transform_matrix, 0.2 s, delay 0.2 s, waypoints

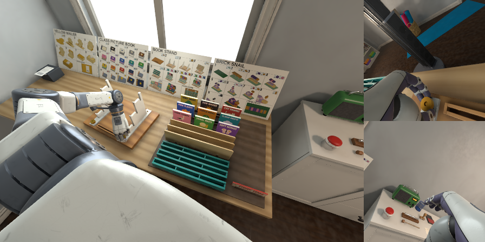R 502 -405 377, 53 0 -85, 85 0 53, 96, tips 15 -12 123, 21 106 124, 4 106 125, -13 107 122, -28 104 102. L 262 561 50, 0 -1 -100, 63 78 0, 22, tips 17 -28 124, 24 -65 125, 6 -66 125, -9 -41 58, -21 -40 52. Base. Head 37 52. Camera 111 44 749, 49 36 -79, 60 -80 0
right matrix: 0.000 0.848 0.529 0.502 1.000 0.002 -0.003 -0.405 -0.003 0.529 -0.848 0.377; gripper: 0.096; thumb: 0.015 -0.012 0.123; index: 0.021 0.106 0.124; middle: 0.004 0.106 0.125; ring: -0.013 0.107 0.122; little: -0.028 0.104 0.102
left matrix: -0.777 0.629 0.004 0.262 0.629 0.777 -0.008 0.561 -0.008 -0.004 -1.000 0.050; gripper: 0.022; thumb: 0.017 -0.028 0.124; index: 0.024 -0.065 0.125; middle: 0.006 -0.066 0.125; ring: -0.009 -0.041 0.058; little: -0.021 -0.040 0.052
base: 0.000 0.000 0.000
head: 0.638 0.914

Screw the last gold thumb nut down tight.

right matrix: -0.001 0.840 0.542 0.501 1.000 0.006 -0.008 -0.405 -0.010 0.542 -0.840 0.377
left matrix: -0.990 -0.142 0.002 0.262 -0.142 0.990 -0.006 0.561 -0.001 -0.007 -1.000 0.051; middle: 0.006 -0.066 0.124; ring: -0.009 -0.041 0.059; little: -0.021 -0.040 0.053
head: 0.629 0.912
